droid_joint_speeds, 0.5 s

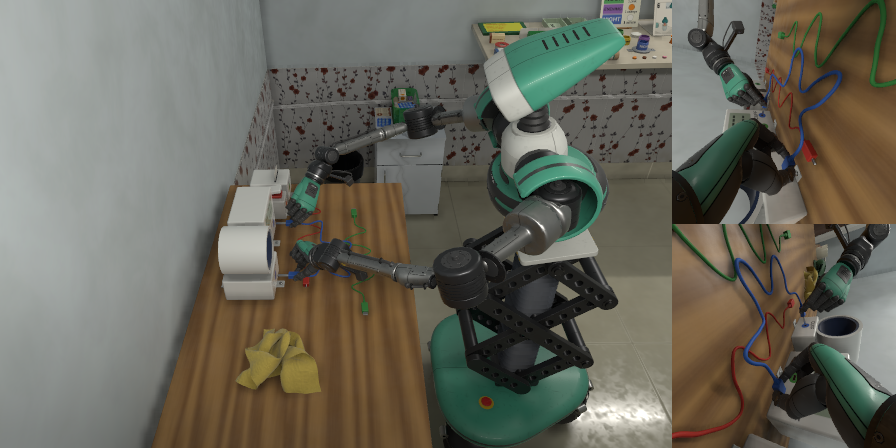R joints 70 37 -65 75 87 -42 -81, 678 -114 42, 61 0 -79, -2 100 -1, 5, tips 16 33 124, 16 60 126, 6 45 63, -10 43 56, -22 42 51. L joints 93 44 -102 84 110 -22 -80, 649 109 41, 61 -3 -79, 2 100 -3, 5, tips 15 -33 124, 16 -60 126, 7 -45 63, -10 -43 56, -22 -42 50. Torso joints 203. Base. Camera 492 1190 1074, 3 -78 -62, -100 -2 -4

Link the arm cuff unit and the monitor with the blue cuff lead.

[0.02, -0.03, 0.01, -0.06, 0.02, -0.02, -0.03, 1.00, -0.004, 0.000, 0.000, 0.000, 0.000, 0.000, 0.000, 0.000, 0.000, 0.000, 0.000, 0.000, 0.000, 0.000, 0.000, 0.02, -0.03, -0.02, -0.04, 0.06, -0.01, -0.04, 1.00, 0.000, 0.000, 0.000, 0.000, 0.000, 0.000, 0.000, 0.000, 0.000, 0.000, 0.000, 0.000, 0.000, 0.000, 0.000, -0.002, 0.000, 0.000, 0.000]
